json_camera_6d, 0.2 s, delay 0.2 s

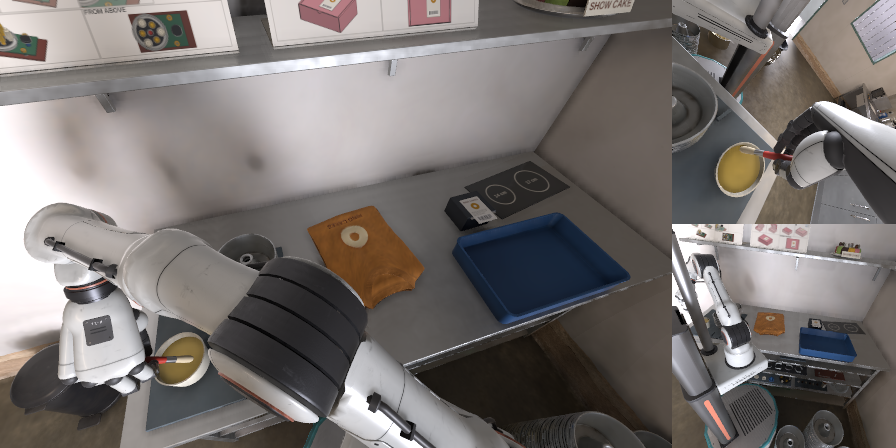R -385 271 552, -23 60 77, 36 79 -50, 7, tips 22 53 175, 33 82 177, 9 80 179, -14 61 80, -31 59 72. Base. Head 26 50. Camera 1645, 0 -64 -77
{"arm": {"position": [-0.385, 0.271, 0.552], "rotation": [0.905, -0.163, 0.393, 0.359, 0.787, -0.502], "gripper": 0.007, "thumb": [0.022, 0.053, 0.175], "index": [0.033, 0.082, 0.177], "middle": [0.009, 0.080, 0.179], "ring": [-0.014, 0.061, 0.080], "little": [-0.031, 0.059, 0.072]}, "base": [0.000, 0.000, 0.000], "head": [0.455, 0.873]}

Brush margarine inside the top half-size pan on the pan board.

{"arm": {"position": [-0.406, 0.266, 0.558], "rotation": [0.886, -0.105, 0.452, 0.340, 0.809, -0.480], "gripper": 0.001, "thumb": [0.023, 0.074, 0.168], "index": [0.031, 0.073, 0.173], "middle": [0.008, 0.066, 0.172], "ring": [-0.015, 0.061, 0.080], "little": [-0.030, 0.059, 0.073]}, "base": [0.000, 0.000, 0.000], "head": [0.455, 0.873]}
